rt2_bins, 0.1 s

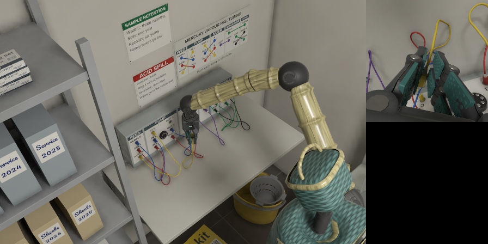R 800 -118 162, 1 -2 -100, 65 76 0, 13. Base. Camera -166 687 1539, 56 -44 -71, -67 -74 -7

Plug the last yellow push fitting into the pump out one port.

0 133 129 130 127 128 142 255 128 128 128
